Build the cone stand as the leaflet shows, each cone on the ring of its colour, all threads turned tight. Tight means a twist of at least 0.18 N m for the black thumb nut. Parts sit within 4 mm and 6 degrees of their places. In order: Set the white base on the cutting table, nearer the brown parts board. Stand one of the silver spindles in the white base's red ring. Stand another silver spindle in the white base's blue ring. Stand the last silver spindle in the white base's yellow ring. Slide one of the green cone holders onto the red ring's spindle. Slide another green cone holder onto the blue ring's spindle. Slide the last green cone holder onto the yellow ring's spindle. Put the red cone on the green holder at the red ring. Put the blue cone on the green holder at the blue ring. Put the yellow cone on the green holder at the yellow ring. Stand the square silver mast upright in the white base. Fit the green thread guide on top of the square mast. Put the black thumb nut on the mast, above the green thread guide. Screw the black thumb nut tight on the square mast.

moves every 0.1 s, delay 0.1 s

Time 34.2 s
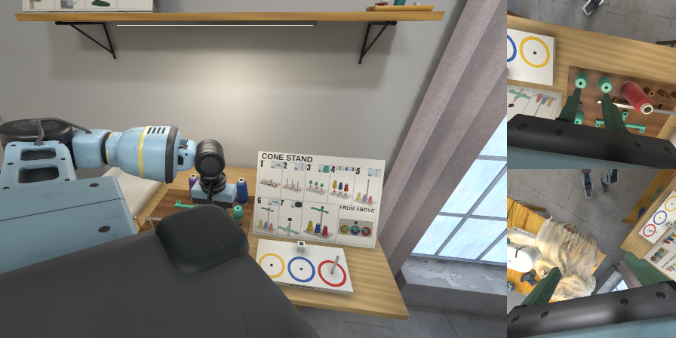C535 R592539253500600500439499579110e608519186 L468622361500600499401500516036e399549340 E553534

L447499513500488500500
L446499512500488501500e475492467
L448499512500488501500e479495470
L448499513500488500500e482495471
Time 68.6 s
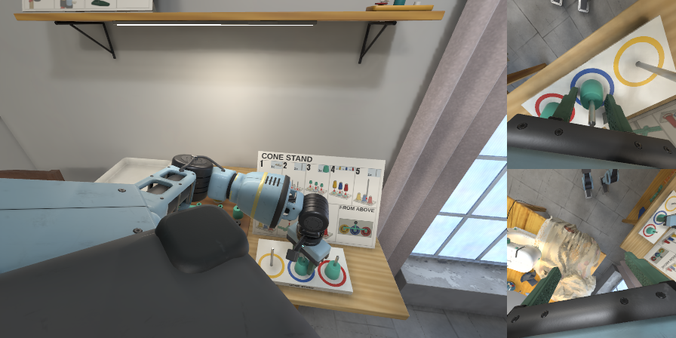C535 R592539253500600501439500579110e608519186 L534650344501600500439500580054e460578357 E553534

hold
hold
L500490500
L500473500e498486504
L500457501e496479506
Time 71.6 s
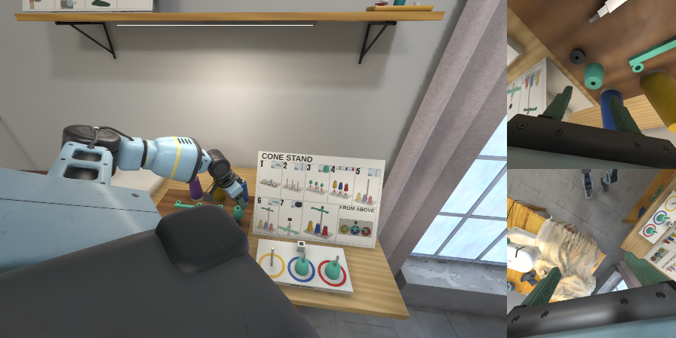C535 R592539253500600501439500579110e608519186 L483642403527594521439500580064e413557350 E553534

L501525500500500499500
L500519500
L500509499
hold
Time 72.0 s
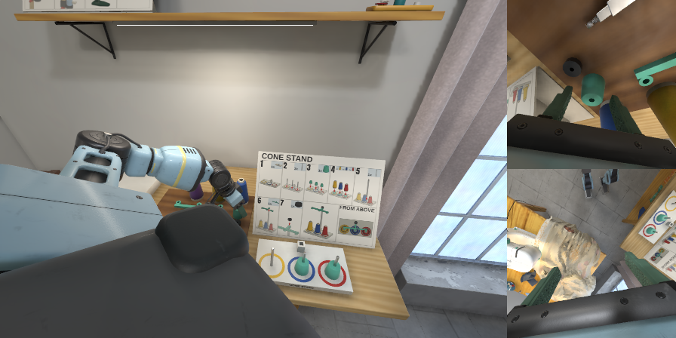C535 R592539253500600500439500579110e608520186 L483652403528594521440500580064e416561351 E553534

hold
L499500500500500500460
L499500500500500500460
L500500500500500500460
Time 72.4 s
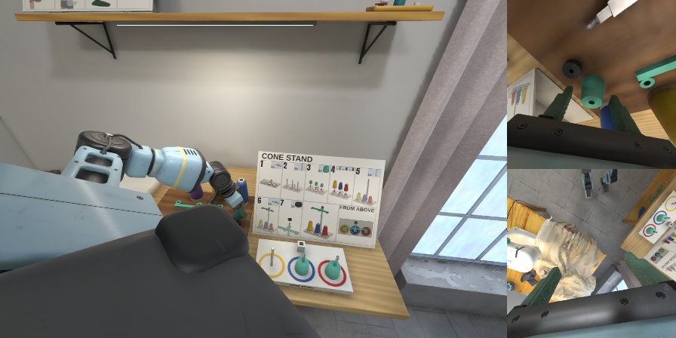C535 R592539253500600501439500579110e608520186 L483652403528594521439500580056e416561351 E553534

L500500500500500500460
L500500500500500500490
L500500500500500500490
L500491500500502500490
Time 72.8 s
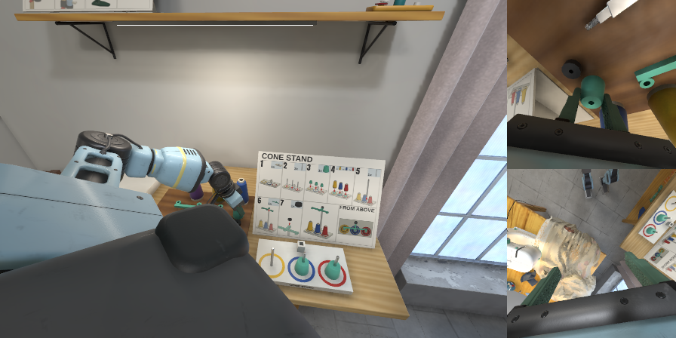C535 R592539253500600501439500579110e608520186 L483652403528594521439500580036e416561351 E553534

L500474500500505501500
L502459497500507501500
L505452492499510501500
L509453483499511501500
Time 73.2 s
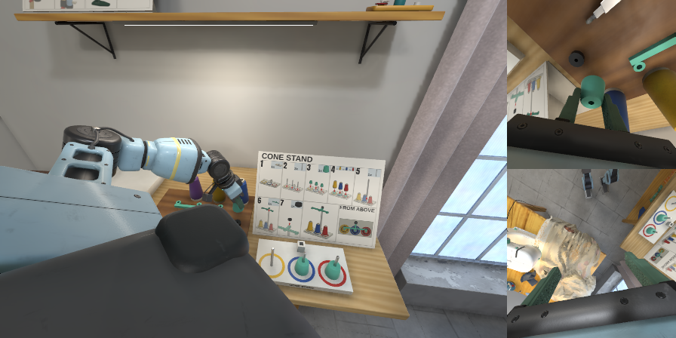C535 R592539253500600501439500579110e608519186 L484640402528594519446500584035e413557350 E553534

L515460472499512500500
L520471462500512500500
L524481456500512500500
L526489452499511500500
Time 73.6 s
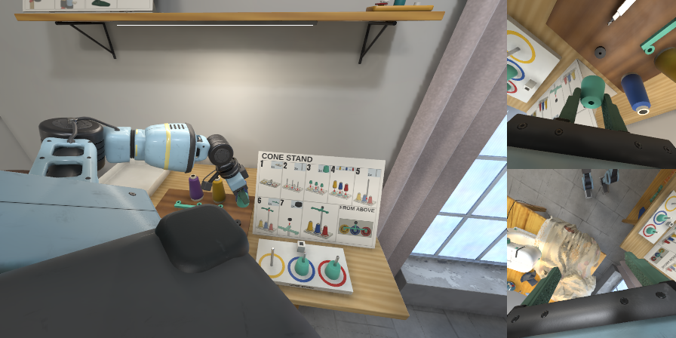C535 R592539253500600500439500579110e608520186 L490625389530594513462499592035e409552347 E553534

L526492451499511500500
L526493451500512499500
L526492451500512499500
L526493451499512499500
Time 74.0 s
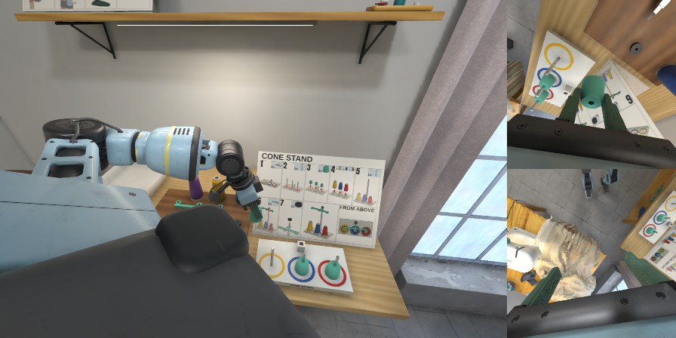C535 R592539253500600500439500579110e608520186 L502621368533594508478500598035e410552348 E553534

L526495452499512499500
L521504459500511499500
L514517473500509499500
L507519486500506500500
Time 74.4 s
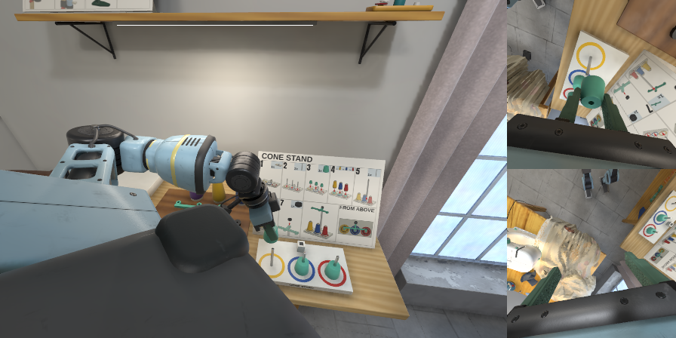C535 R592539253500600501439500579110e608519186 L511621349534594502495500600035e416557351 E553534

L502511495
hold
L500500500
hold
L500501501
